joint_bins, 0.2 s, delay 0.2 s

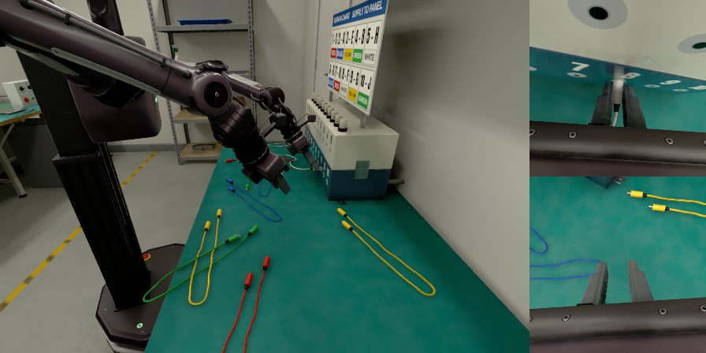R joints 38 123 -60 129 -26 8 94, 400 -419 144, 54 18 -82, 31 -95 0, 24. L joints 83 -6 -102 56 -40 -12 136, 630 -193 60, 46 -43 -78, -31 -90 31, 11. Torso joints 638. Base. Camera 189 -916 449, 29 84 -46, 94 -33 -2

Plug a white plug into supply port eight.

128 128 128 128 128 128 128 56 128 128 128 128 128 128 128 54 128 128 128 128
